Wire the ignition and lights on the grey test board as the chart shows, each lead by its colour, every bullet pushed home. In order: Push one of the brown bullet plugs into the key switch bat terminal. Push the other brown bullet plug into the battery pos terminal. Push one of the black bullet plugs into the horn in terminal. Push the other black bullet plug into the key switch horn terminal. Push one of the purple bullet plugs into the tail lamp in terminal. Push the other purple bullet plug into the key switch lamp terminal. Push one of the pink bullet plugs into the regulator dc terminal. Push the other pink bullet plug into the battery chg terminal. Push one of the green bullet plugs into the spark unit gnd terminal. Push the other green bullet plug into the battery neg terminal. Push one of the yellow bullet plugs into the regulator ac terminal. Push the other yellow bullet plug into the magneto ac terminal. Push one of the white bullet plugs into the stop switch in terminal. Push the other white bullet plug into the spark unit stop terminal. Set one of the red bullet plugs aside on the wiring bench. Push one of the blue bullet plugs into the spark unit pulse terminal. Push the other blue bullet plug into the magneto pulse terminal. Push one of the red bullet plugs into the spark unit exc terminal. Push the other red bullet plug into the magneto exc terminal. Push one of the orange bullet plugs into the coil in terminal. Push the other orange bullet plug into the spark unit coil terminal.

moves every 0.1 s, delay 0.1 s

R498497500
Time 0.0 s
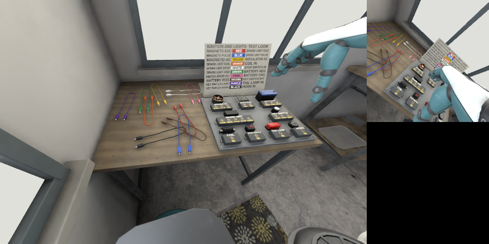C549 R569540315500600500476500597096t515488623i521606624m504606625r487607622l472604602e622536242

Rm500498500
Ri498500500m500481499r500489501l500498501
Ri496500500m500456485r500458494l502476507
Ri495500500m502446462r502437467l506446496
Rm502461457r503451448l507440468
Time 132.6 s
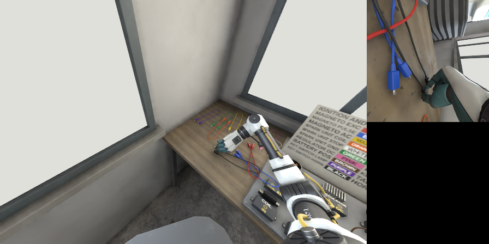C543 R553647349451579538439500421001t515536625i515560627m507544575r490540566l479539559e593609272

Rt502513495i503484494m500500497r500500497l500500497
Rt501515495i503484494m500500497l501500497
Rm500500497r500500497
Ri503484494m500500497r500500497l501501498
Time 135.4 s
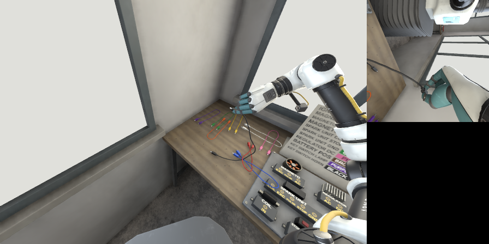C543 R555574347445567551433501426000t515537624i518557626m507545562r490543556l478542551e614570270

R504447494505503506500
R503452494505503506500
R502458495504503505500
R501464495504503504500
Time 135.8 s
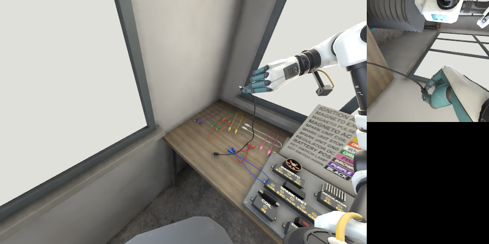C543 R557552346443559558429501429000t515536624i517557626m507545562r490543556l478542551e614566273

R501469495504502503500
R501475495503501503500t505527488
R501479496503501502500
R501486497502501502500t505520493i503480492
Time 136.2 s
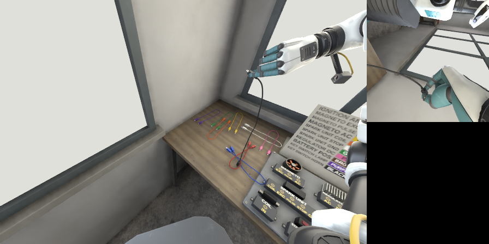C543 R557539346442553562427501432000t515537624i517557626m507545562r490543556l478542551e612565277

R500490497502501501500t503512496i501487495
hold
hold
R500500497
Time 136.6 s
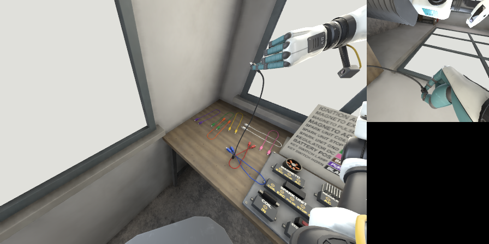C543 R557534346442551564426501432000t516536624i516558626m507545562r490543556l478542551e610564279

hold
hold
hold
hold
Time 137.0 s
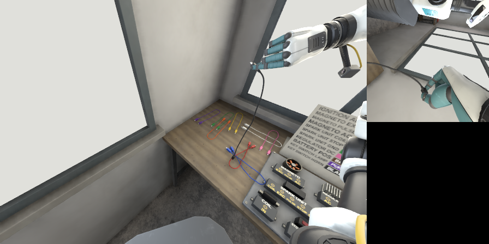C543 R558534346442551564426501432000t516536624i516558626m507545562r490543556l478542551e610564279

hold
hold
hold
hold
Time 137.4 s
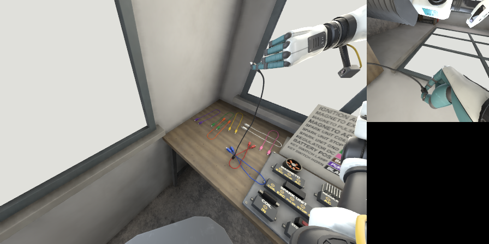C543 R557534346442551564426501432000t516536624i516558626m507545562r490543556l478542551e610564279

hold
hold
hold
hold
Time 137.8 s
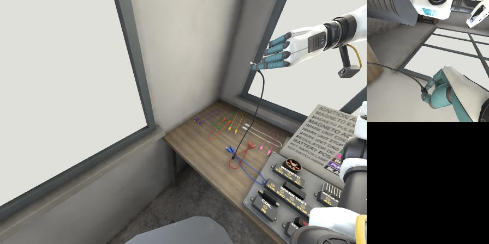C543 R557534346442551564426501432000t516536624i516558626m507545562r490543556l478542551e610564279

hold
R499499497
R499498497t500513496
hold
R500498497
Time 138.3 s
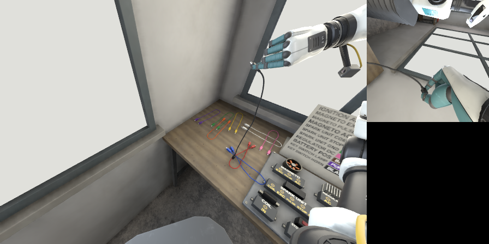C543 R557534346442551564426501432000t516536624i516558626m507545562r490543556l478542551e610564279

R500498496
R500498496
hold
R499499497
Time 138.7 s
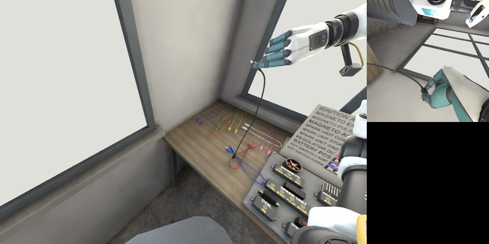C543 R557533345442551564426501432001t515536624i516558626m507545562r490543556l478542551e610564280

hold
hold
R500500497
hold
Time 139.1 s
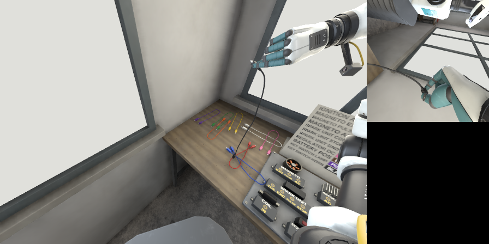C543 R557533345442551564426501432001t515536624i516558626m507545562r490543556l478542551e610564280

hold
hold
hold
B499500498
R500500496 B497499490
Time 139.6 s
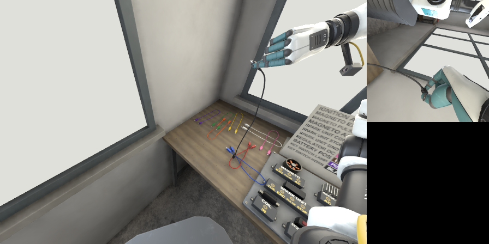C543 R557533346442551564426501432001t515536624i516558626m507545562r490543556l478542551e610564280

R500500496 B493497479
R501500495 B489496468
B485494457
B483494448
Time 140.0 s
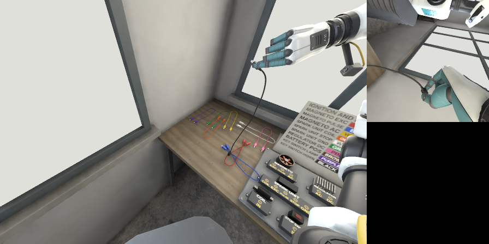C544 R558533345442551564426501432001t515536624i516558626m507545562r490543556l478542551e611564279

B480493438
B477492431
B475491426
B472492419
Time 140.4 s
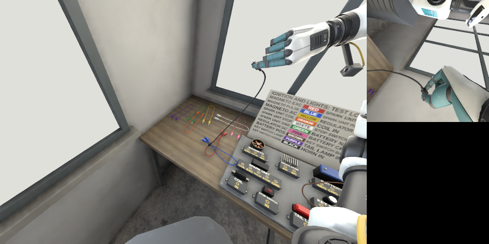C543 R558533345442551564426501432001t515536624i516558626m507545562r490543556l478542551e611564280

B471492416
B470492415
B471491416
R504503500 B474491419
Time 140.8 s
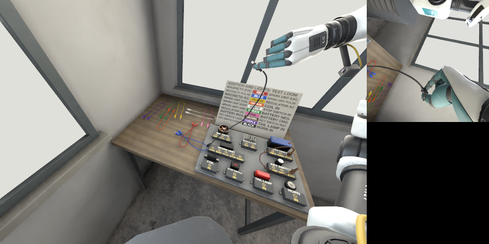C543 R560533348442551564426502432001t515536624i516558626m507545562r490543556l478542551e613565283

B475491421
B476491426
B478492433
B481493440
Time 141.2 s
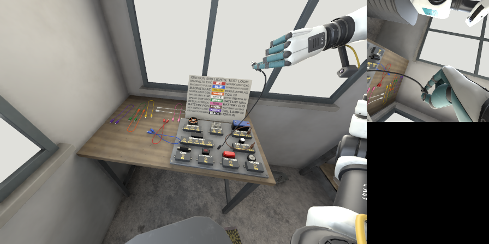C543 R560533348442551564426501432001t515536624i516558626m507545562r490543556l478542551e612565284

R502502499 B484494450
B486495458
B490496469
B494497480
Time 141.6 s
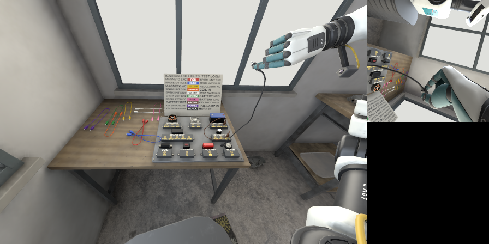C543 R560533348442551564426501432001t515536624i516558626m507545562r490543556l478542551e612565284

hold
hold
hold
hold
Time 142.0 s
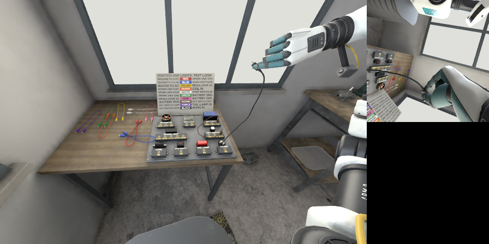C543 R560533349442551564426501432001t515536624i516558626m507545562r490543556l478542551e612565284

hold
hold
hold
hold
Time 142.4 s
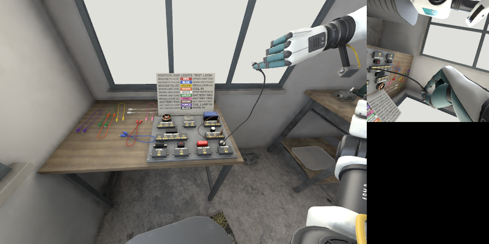C543 R560533348442551564426501432001t515536624i516558626m507545562r490543556l478542551e612565284

hold
R502501499499501500500t501516495i503485495
R502502501498502501500t501519493i503482493
R501502504496503501500
R500503506495504501500t502518493i503481493
R499503508492506501500
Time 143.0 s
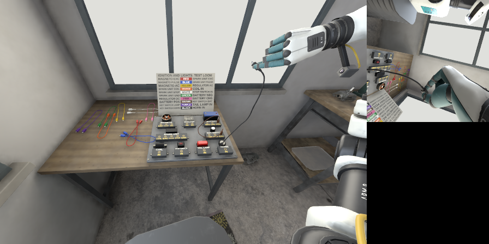C543 R560533349444552564425499434000t515537624i516558626m507545562r490543556l478542551e612566285

R500503510490508501500
R500503512488510501500
R499502514487512502500
R498503515485513502500
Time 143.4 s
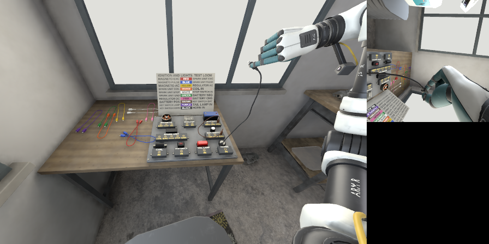C543 R560534354449560562419490443000t515537624i516558626m507545562r490543556l478542551e608567290

R497502517483514503500
R496503519481515503500
R495503520479517504500
R495503521477518505500t503521491i505476490
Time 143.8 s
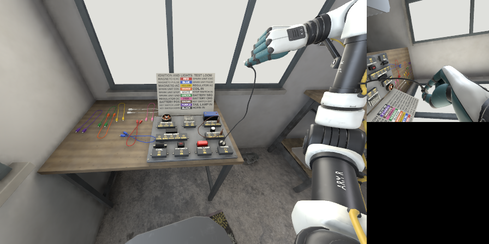C543 R558535360458572556410476463000t515537624i516558626m507545562r490543556l478542551e600568298

R495502521477518506500t503525489i505473487
R494502522477518507500t503524490i505474488
R492502520477518507500t503525489i505473488
R491501519477518508500t503524490i504475489
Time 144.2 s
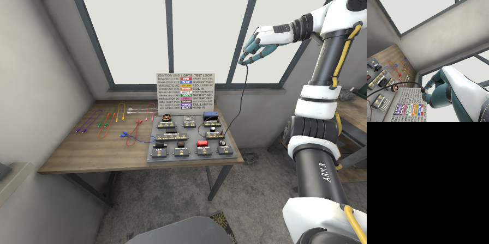C543 R556536369463584540408461495000t515537624i516558626m507545562r490543556l478542551e591567305

R490500518478518508500t504525489i505474488
R489500518479517508500t505528487i505470485
R488500517479517507500t505527487i505472486
R487499516478517507500t505524490i505475489
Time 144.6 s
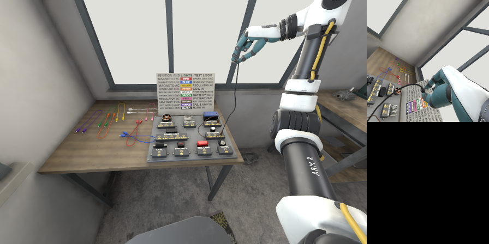C543 R551536376461589522416455530000t514537624i516558626m507545562r490543556l478542551e582565311

R486498516478517508500t505525489i505474488
R486499515479517508500t505524490i505475489
R487499514480516508500t504518493i503481492
R488499512482515508500
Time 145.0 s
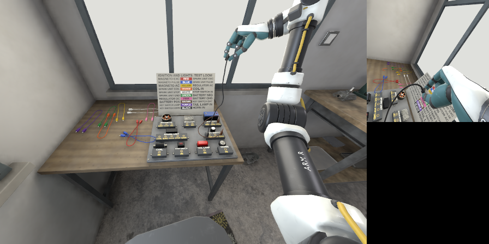C543 R545535382454589505431460560000t514537624i516558626m507545562r490543556l478542551e574562315

R488498510483514509500
R489499509485514509500
R491499508487513508500
R492500507489511507500
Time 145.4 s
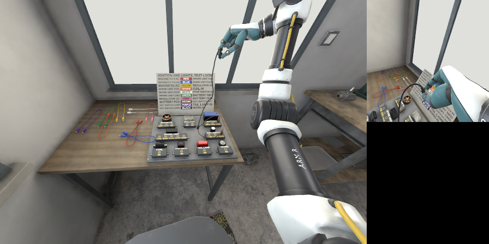C543 R540534387444582494449470581000t514537624i516558626m507545562r490543556l478542551e569560317

R493500506490509506500
R494500504491508505500
R496499503493506504500
R497500502495504503500
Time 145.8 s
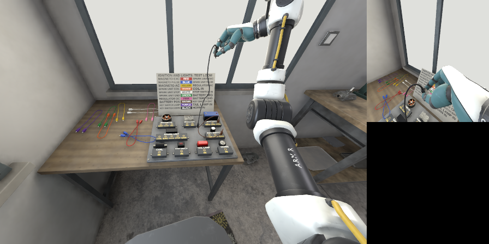C543 R536533390436576491463479590000t514537624i516558626m507545562r490543556l478542551e566560317

R499500501497503502500
R500501500498502501500
hold
hold
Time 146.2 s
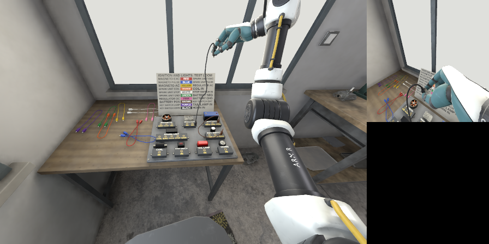C543 R534533390433574490467483593000t514537624i516558626m507545562r490543556l478542551e564560318

hold
hold
hold
R503502499
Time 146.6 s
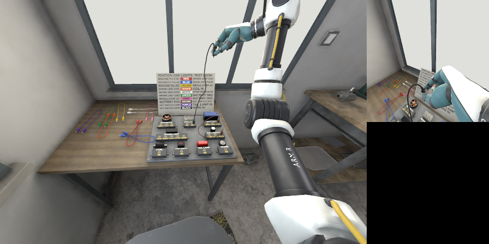C543 R534533391433574490467483593000t514537624i516558626m507545562r490543556l478542551e564560318

R504502500
hold
hold
hold
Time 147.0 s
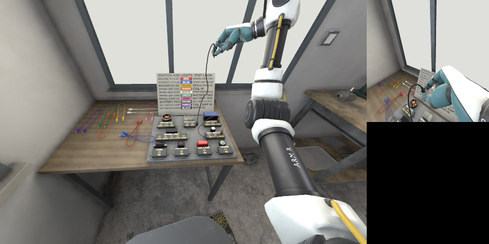C543 R535533391433574490467483593000t514537624i516558626m507545562r490543556l478542551e564560318

hold
hold
hold
hold
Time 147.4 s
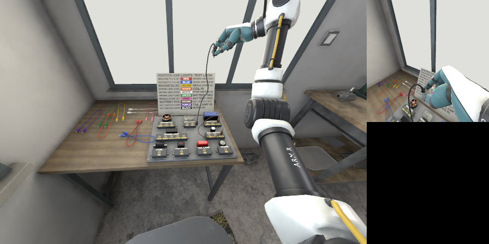C543 R535533391433574490467483593000t514537624i516558626m507545562r490543556l478542551e565560318

hold
Rt505518494
hold
Rt504517494i503483494
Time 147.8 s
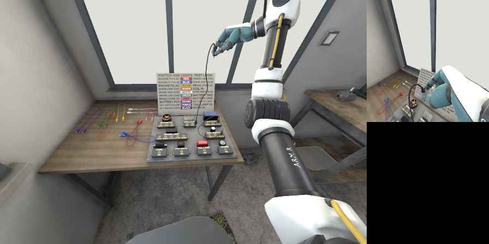C543 R535533391433574490467483593000t515537624i516558626m507545562r490543556l478542551e565560318

R501502498t503516494i503485494
R500503499t502515495i503485495
R500505499i502485495
R499506500t502514495i502486495
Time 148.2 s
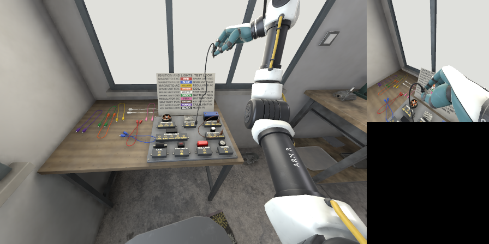C543 R535533391433574490467483593000t516536624i517558626m507545562r490543556l478542551e564561318

R499508499i502486495
R498509500
R498510500t502513495
R497510500
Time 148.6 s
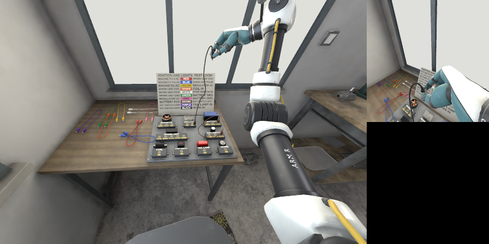C543 R533536391433574490467483593000t516536624i516558626m507545562r490543556l478542551e564563318

R497510499
R498511499t501513496i502487495
R499512499
R500515500
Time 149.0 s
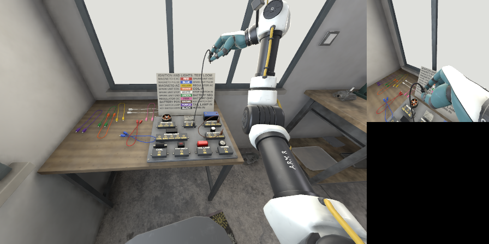C543 R532539391433574490467483593000t516536624i516558626m507545562r490543556l478542551e564566317

R500517500
R501519498
R502521496
R503522494
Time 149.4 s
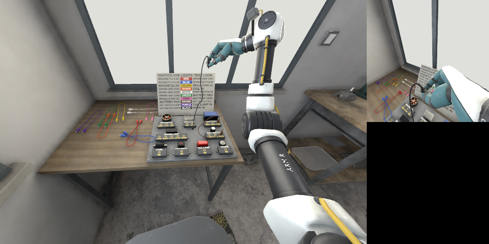C543 R531546392433574490467483593000t516536624i516558626m507545562r490543556l478542551e565572316

R503525491
R504526488
R505528484
R505531483
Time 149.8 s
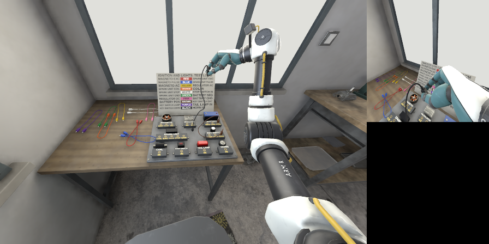C543 R531555389433574490468483593000t516536624i516558626m507545562r490543556l478542551e570581313

R505535482
R505539484
R504543486
R505547486
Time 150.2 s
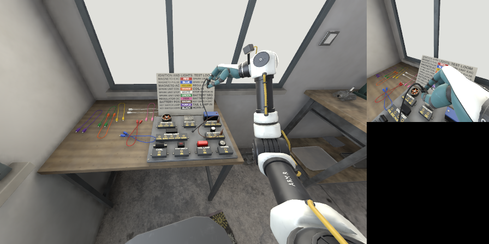C543 R532568382433574490468483593000t516536624i516558626m507545562r490543556l478542551e578592305

R507549486499499500500
R511549483498496500500
R517546479497493500500
R525542473496490500500
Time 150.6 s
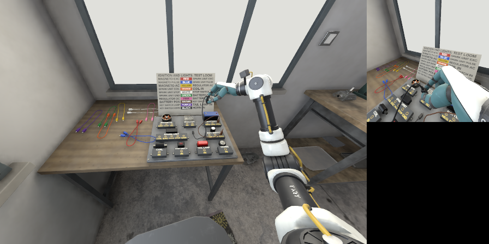C543 R534586377434574488466484593000t516536624i516558626m507545562r490543556l478542551e587601293

R532539467495487499500
R537536462494484499500t502515495i502486495
R540534460494482498500t502517494i503483494
R539532461494483498500t502520492i503481492
